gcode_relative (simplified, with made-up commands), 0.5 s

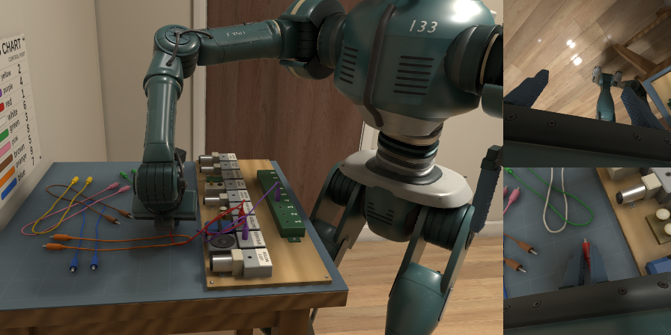R 414 -254 17, -49 -51 -71, -73 69 0, 10. L 379 334 227, 0 0 -100, 0 -100 0, 110. Base. Camera 862 368 444, -68 -63 -37, -69 72 5

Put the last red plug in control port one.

T1 G91 G1 X-14.9 Y16.3 Z79.5 A10.1 B0.1 C2.3 S0.0
